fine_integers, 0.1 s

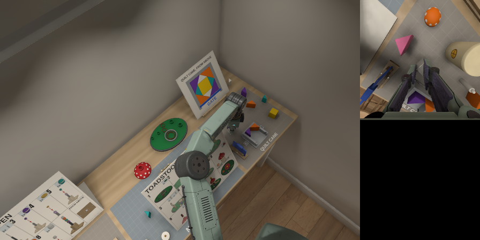R 495 -579 48, 0 0 -100, 49 -87 0, 16. Base. Camera 288 -38 1119, 37 -36 -86, -81 -58 -11
49502,-57942,4790,30369,7987,18,1616,0,0,0

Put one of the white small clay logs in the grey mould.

49503,-57942,5390,30376,7980,29,875,-14,-19,-1
